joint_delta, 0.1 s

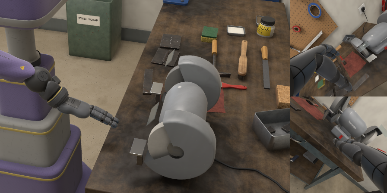R joints -7 42 -33 85 -17 -22 67, 364 -359 917, 17 0 -99, 99 1 17, 42, tips 63 75 74, 26 132 81, 7 132 81. L joints 79 2 -91 89 -138 87 -91, 471 -69 1237, 0 0 -100, -100 0 0, 83, tips 17 11 104, 26 -92 107, 7 -92 107. Torso joints 636. Camera 674 -1258 1695, -13 81 -57, 98 19 5

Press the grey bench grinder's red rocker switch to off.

R459523522545497491508499t500500500i500500500m500500500 L500500500498500499499500
